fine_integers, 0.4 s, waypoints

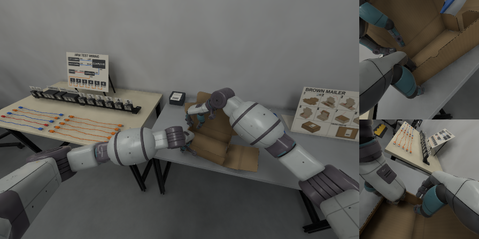R 760 65 125, 6 -1 -100, 34 94 1, 26, tips 21 35 153, 30 81 154, 6 81 154. L 661 98 23, 7 12 -99, -96 27 -3, 27, tips 21 -34 153, 30 -79 154, 6 -83 155. Base. Camera 199 20 656, 73 18 -66, 24 -97 0
76017,6456,12507,5305,30312,-59,2623,2110,3473,15341,3007,8132,15408,586,8141,15441,66143,9792,2332,-18225,24015,814,2666,2127,-3407,15305,2978,-7922,15385,571,-8304,15499,0,0,0

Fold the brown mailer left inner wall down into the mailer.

76525,7412,10974,5291,30286,-20,2602,2130,3479,15338,2965,8078,15434,512,8148,15440,66269,10317,337,-18440,23928,1352,3895,2156,-3396,15284,3175,-10870,15690,521,-7859,15349,0,0,0
